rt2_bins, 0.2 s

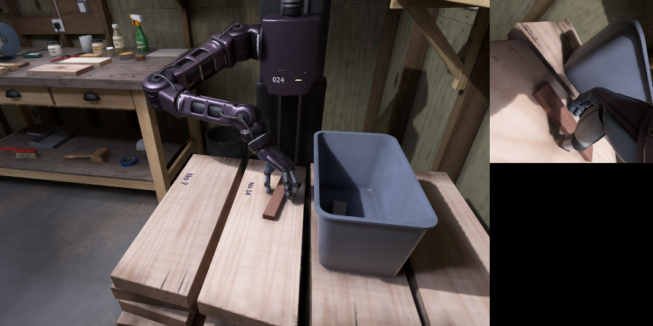R 454 9 811, 32 -4 -95, 18 98 2, 44, tips 13 13 104, 18 70 106, 3 69 105, -10 70 102, -22 69 93. Camera 1044 52 1262, -83 -18 -53, -19 98 -3

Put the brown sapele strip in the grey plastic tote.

0 128 128 128 128 128 128 102 128 128 128 128 128 127 128 128 128 128 128 128 128 128 128
